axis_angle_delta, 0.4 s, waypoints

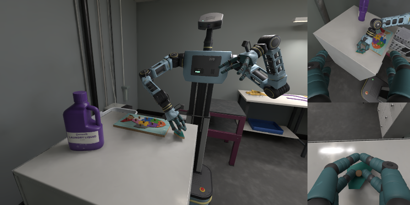R 509 -91 54, 4 62 -79, 100 -5 0, 0, tips 19 -4 131, 19 9 130, -19 13 131, -19 -13 131. L 443 115 382, 34 -69 -64, -85 -52 10, 112, tips 19 66 131, 19 -66 131, -19 -66 131, -19 66 131. Base. Camera 1255 -29 464, -90 -28 -33, -31 95 2

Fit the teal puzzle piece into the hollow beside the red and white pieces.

right position: -0.8 -3.2 3.5; rotation: -0.01 0.00 -1.00 16.2; thumb: 0.0 0.2 -0.1; index: 0.0 -0.4 -0.1; middle: 0.0 -0.5 -0.2; ring: 0.0 0.5 -0.2
left position: -0.1 0.0 0.0
base: 0.0 0.0 0.0
